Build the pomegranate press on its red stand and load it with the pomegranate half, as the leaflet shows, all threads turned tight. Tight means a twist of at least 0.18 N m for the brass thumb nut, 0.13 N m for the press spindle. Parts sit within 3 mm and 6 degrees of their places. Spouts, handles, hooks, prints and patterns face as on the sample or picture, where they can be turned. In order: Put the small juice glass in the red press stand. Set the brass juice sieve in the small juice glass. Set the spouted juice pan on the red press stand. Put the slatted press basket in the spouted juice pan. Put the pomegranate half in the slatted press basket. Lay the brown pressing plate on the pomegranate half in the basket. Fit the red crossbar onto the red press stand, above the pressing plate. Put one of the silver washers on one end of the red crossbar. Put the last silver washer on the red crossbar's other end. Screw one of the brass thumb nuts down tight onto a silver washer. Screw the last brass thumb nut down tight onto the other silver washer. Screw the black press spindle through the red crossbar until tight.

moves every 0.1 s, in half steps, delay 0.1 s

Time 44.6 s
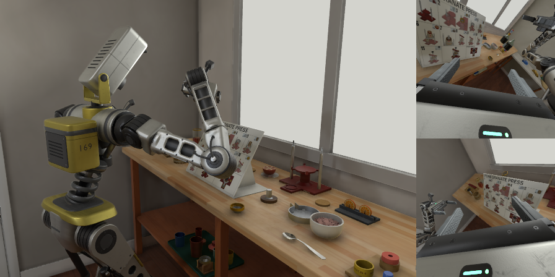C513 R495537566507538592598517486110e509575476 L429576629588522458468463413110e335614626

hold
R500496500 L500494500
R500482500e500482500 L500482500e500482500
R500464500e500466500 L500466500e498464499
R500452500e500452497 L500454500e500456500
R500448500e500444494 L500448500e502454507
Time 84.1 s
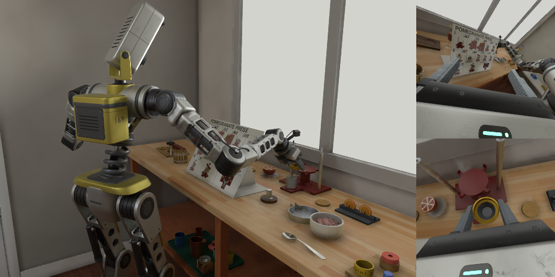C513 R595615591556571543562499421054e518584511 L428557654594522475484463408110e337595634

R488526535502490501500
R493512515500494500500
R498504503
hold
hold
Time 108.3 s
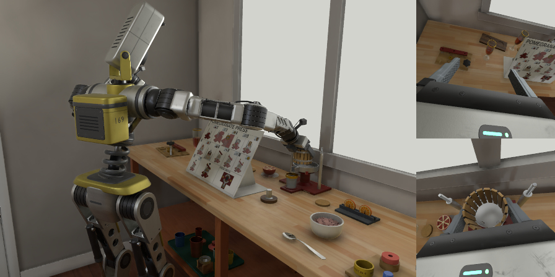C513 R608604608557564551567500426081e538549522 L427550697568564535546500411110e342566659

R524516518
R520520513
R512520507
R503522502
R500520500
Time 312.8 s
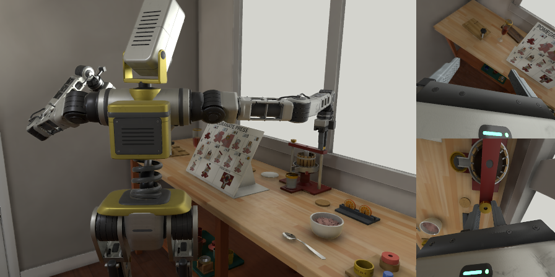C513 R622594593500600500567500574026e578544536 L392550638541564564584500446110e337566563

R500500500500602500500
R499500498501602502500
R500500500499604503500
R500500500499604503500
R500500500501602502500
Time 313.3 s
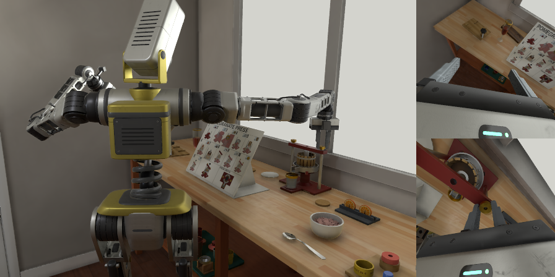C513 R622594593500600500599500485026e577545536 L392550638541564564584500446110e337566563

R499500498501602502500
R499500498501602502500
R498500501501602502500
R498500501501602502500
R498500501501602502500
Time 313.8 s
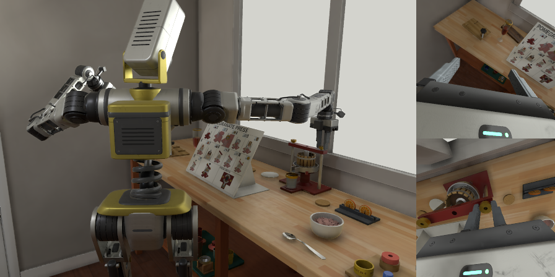C513 R622594593500600500544500410026e577545536 L392550638541564564584500446110e337566563

R500500500501604502500
R500500500501604502500
R498500501501602502500
R498500501501602502500
R498500501501602502500
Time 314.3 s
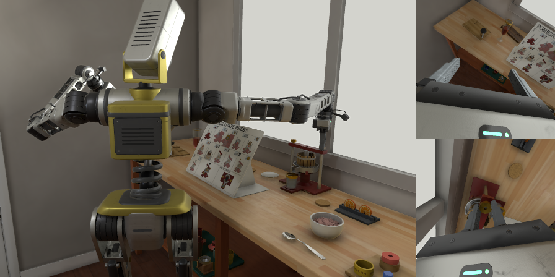C513 R622594593500600500450500413026e577545536 L392550638541564564584500446110e337566563

R498500501501602502500
R498500501500596500500
R500500500500580500500
R500500500500566500500
R499500498500562500500
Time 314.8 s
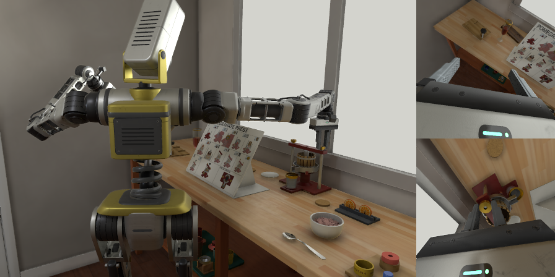C513 R622594593500600500403500477026e577545536 L392550638541564564584500446110e337566563

R499500498500552500500
R501500497500532500500
hold
hold
R499500498498504501500
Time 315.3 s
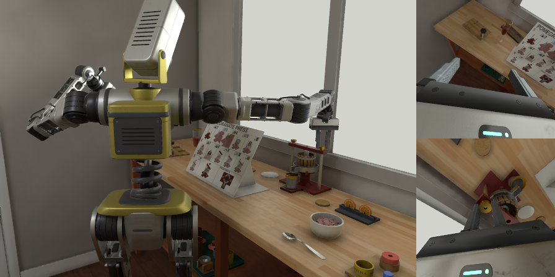C513 R622594593500600501400500504026e577545536 L392550638541564564584500446110e337566563

R499500498498502501510
R499500498500500500509
hold
R500500500
hold
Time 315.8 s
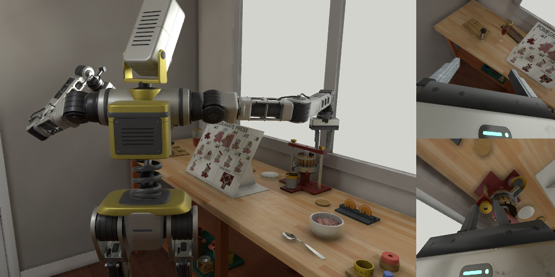C513 R622594592500600500400500504035e578544535 L392550638541564564584500446110e337566563

R500486500500488500500
R500470500500472500500
R498460501496454497500
R496460500492442493500
R494468501489438488500
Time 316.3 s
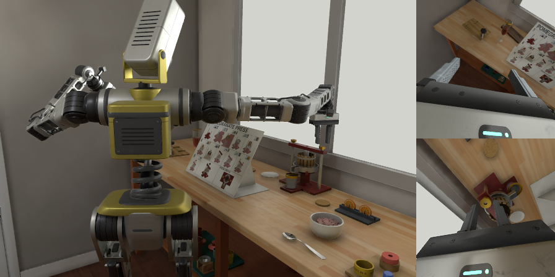C513 R622587593502600499402501478035e577545537 L392550638541564564584500446110e337566563

R494476501486440482530
R494480501487442480500
R494482501490444481500
R495480503493444479500
R496480505495446478500
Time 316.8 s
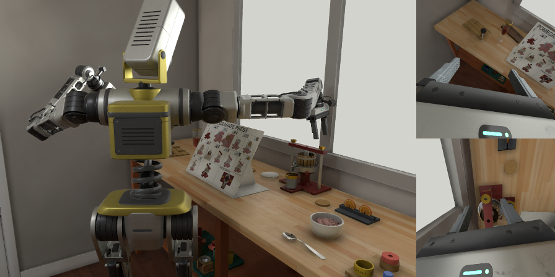C513 R620581593522597494431511429065e578540533 L392550638541564564584500446110e337566563

R495480507498448479500
R493482508501448481500
R493480508504448482500
R493480508506450481500
R493482508507456483500
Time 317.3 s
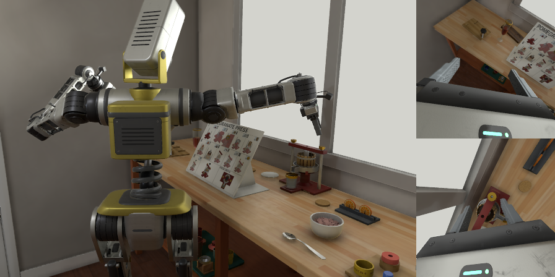C513 R618575595540591510478521405065e577526521 L392550638541564564584500446110e337566563

R493484508508460485500
R495488507505470488500
R496492505503480494500
R497498504501490497500
R500500500
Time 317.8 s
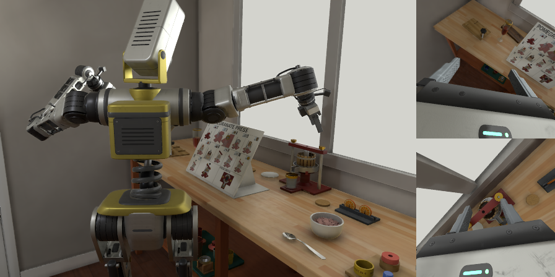C513 R617572597545585527509526404065e574519512 L392550638541564564584500446110e337566563

hold
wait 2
B500500501
B500500507
B500500520
R499500503 B500500534
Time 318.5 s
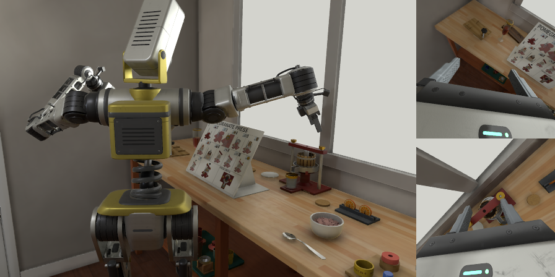C513 R615572599544585528510526404065e574519513 L390550637540564565585501447110e337566562

R497500504 L497500499 B500500547
L497500499 B500500557
R498500501 L497500499 B500500565
R498498501 B500500570
B500500572
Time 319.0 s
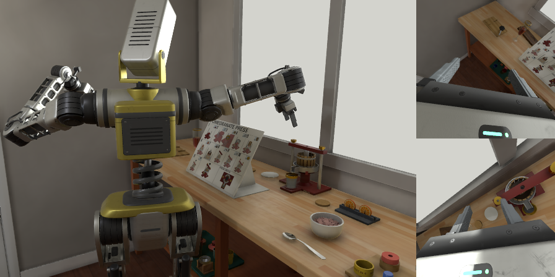C513 R593572632538585536530526408065e571519537 L364550622526564572594501466110e329566540

B500500570
R500500500 B500500566
B500500560
B500500551
B500500539
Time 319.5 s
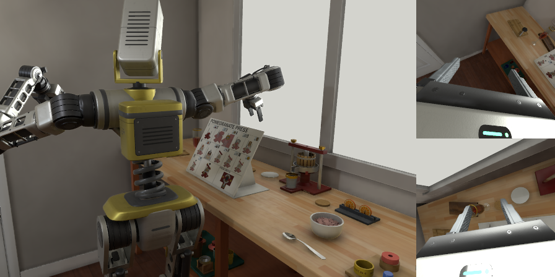C513 R557572665528585544552526419065e560519568 L339550597507564576600500490110e325566508

R502500498 B500500525
R504500498 L502500502 B500500511
R504500498 B504500502
L502500502 B511500499
B521500499
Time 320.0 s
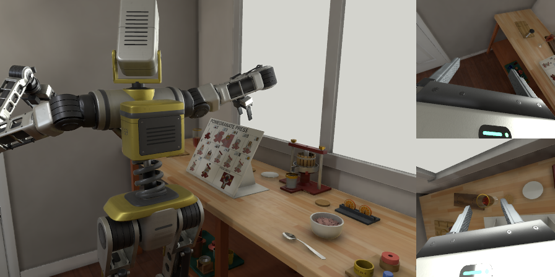C513 R547572671524585546557526422065e554519577 L333550591502564577600501497110e326566498

B531500500
B539500500
B546500500
B553500500
B558500500
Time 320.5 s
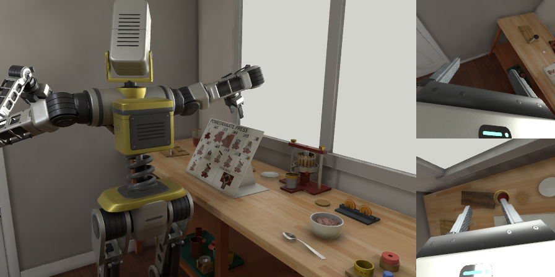C513 R536572688524585546557526422065e545519592 L322550608502564577600501497110e316566513

B563500500
B566500500
B567500499
B567500499
B566500500
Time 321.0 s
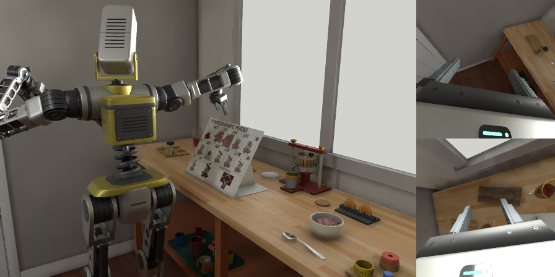C513 R517572718525585546557526422065e526519621 L302550639503564576600500496110e297566543

B564500500
B561500500
B556500499
B549500499
B542500500
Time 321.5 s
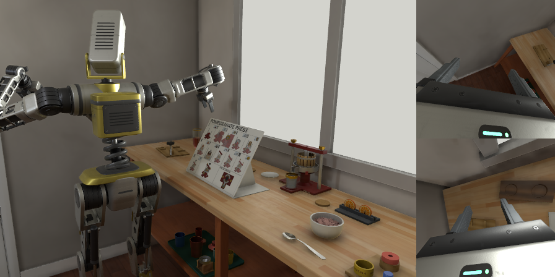C513 R498572747525585546557526422065e507519650 L284550667503565576600500496110e278566572

B534500500
B526500500
B517500500
B507500500
hold
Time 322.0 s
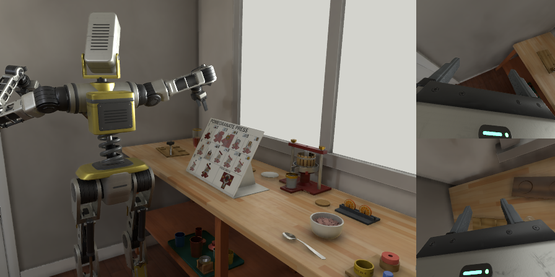C513 R490572759525585546557526422065e497519665 L276550680503565576600500496110e268566587

hold
hold
hold
hold
hold
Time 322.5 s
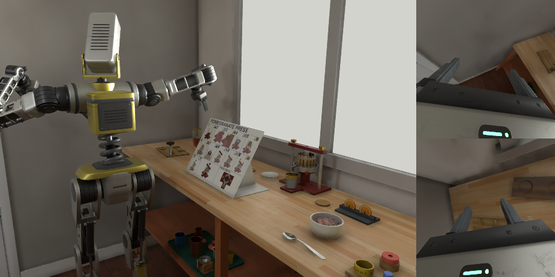C513 R491572759525585546557526422065e497519664 L276550679503564576600500496110e268566587

R486500493498488502500
R469500486494476502500
R453500475490462501500
R440502469488452503500
R434504466486446503500
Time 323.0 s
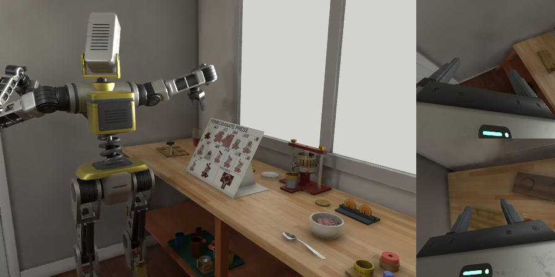C513 R483572755513588545573523435065e498518662 L276550679503564576600500496110e268566587

R434506464484444501500
R438524465484440497500
R444542469486438491500
R450558471487436489500
R454566471487436487500
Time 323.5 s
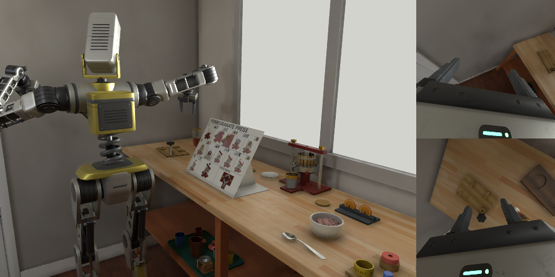C513 R466579746494594534597513481065e499519661 L276550679503564576600500496110e268566587

R456570471487436485500
R458570472487434485500
R458568472487434485500
R460568472487434485500
R460568472487436487500
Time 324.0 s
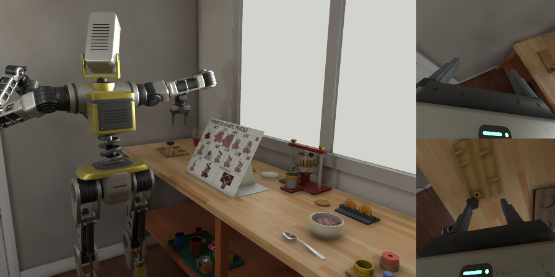C513 R454598738491598516591501542065e497525669 L276550679503564576600500496110e268566587

R460568472487436487500
R461564474489440487500
R467556478491446487500
R475542485492460492500
R485526489494474494500
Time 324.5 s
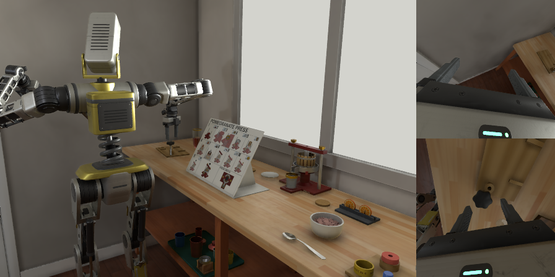C513 R443615731498600502554499584065e493537680 L276550679503564576600500496110e268566587

R494512496498486496500
R498504498
hold
hold
hold
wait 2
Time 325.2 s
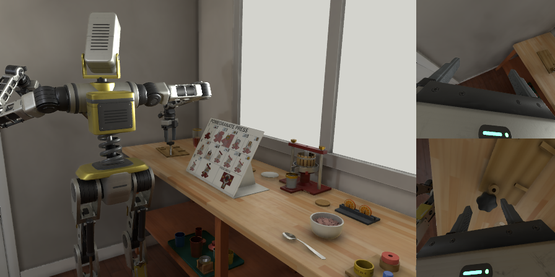C513 R442618730500600500547500588065e491540682 L276550679503564576600500496110e268566587

R500510504500504502500
R500524508
R500530506498502500500
R500526502
R500514498
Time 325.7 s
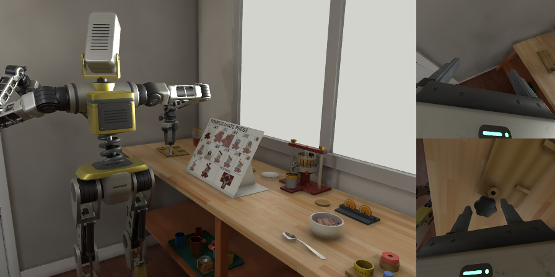C513 R442623731500600499549501587065e491542684 L276550679503564576600500496110e268566587

hold
R500500500
hold
R500500502500500500467
hold
hold
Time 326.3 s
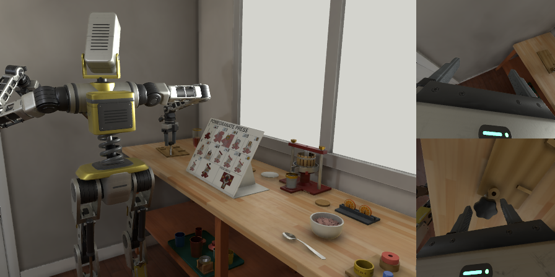C513 R442624731500600499549501587050e490543684 L276550679503564576600500496110e268566587

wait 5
R500498500
hold
hold
hold
R500478498
R502458500
R502444506500496500500
